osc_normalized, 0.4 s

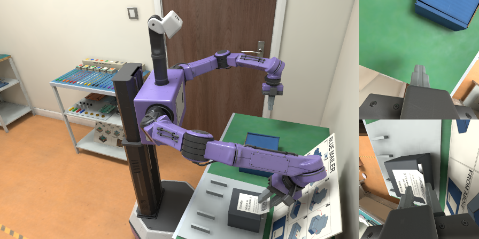R 496 -448 890, -49 7 -87, 86 -13 -50, 27. L 571 128 926, 0 -17 -98, -100 0 0, 0. Base. Camera 353 -1079 1641, -18 82 -55, 98 17 -7

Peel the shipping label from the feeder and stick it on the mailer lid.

[0.000, 0.000, 0.000, 0.000, 0.000, 0.000, 1.00, 0.000, 0.000, 0.000, 0.000, 0.000, 0.000, 1.00, 0.000, 0.000, 0.000]
